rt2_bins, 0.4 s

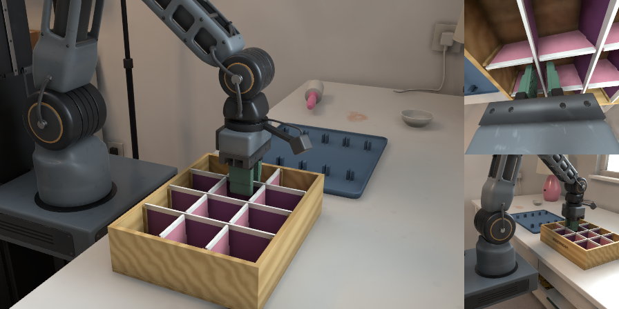R 420 16 71, -1 0 -100, 0 -100 0, 20. Base. Camera 716 -677 440, -39 84 -39, 91 42 0

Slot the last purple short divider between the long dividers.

0 125 128 168 128 128 128 200 128 128 128
